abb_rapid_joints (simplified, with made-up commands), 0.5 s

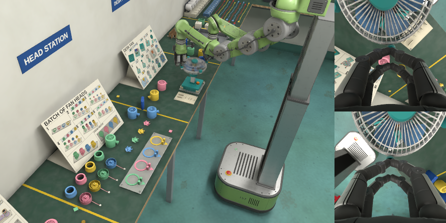R joints -8 -19 58 74 122 145 164, 454 -140 198, 3 1 -100, 83 -56 2, 0, tips 19 -4 145, 18 5 146, -18 5 145, -18 -5 145. L joints -19 43 -1 62 133 131 98, 607 9 198, 1 -1 -100, -59 81 -2, 0, tips 18 4 146, 18 -6 146, -18 -4 146, -18 6 146. Torso joints 823. Base. Camera 70 1599 1197, 27 -72 -64, -93 -38 3
T_ROB_R: MoveAbsJ [-8.5,-18.6,57.7,73.7,122.2,145.4,164.3], v10, fine, tool0;
T_ROB_R: g_MoveTo 0.0;
T_ROB_R: Set_thumb [18.7,-4.0,145.3];
T_ROB_R: Set_index [18.4,5.4,145.5];
T_ROB_R: Set_middle [-18.4,4.7,144.9];
T_ROB_R: Set_ring [-18.4,-5.0,145.0];
T_ROB_L: MoveAbsJ [-19.3,43.5,-1.4,62.3,133.2,130.5,98.2], v10, fine, tool0;
T_ROB_L: g_MoveTo 0.0;
T_ROB_L: Set_thumb [18.2,3.8,145.9];
T_ROB_L: Set_index [18.4,-5.7,146.3];
T_ROB_L: Set_middle [-18.4,-4.1,145.7];
T_ROB_L: Set_ring [-18.4,5.6,145.7];
Set_torso [822.9];
Set_base [0.0,0.0,0.0];

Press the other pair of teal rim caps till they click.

T_ROB_R: MoveAbsJ [-8.7,-18.3,57.8,72.4,121.3,146.1,163.9], v20, fine, tool0;
T_ROB_R: Set_thumb [18.4,12.0,137.4];
T_ROB_R: Set_index [18.4,-18.7,132.6];
T_ROB_R: Set_middle [-18.4,-15.2,134.0];
T_ROB_R: Set_ring [-18.4,14.9,134.0];
T_ROB_L: MoveAbsJ [-19.6,42.7,-1.2,62.7,132.1,131.4,97.7], v20, fine, tool0;
T_ROB_L: Set_thumb [18.2,-12.2,137.9];
T_ROB_L: Set_index [18.4,18.3,133.2];
T_ROB_L: Set_middle [-18.4,16.8,133.7];
T_ROB_L: Set_ring [-18.4,-15.3,133.7];
Set_torso [821.2];
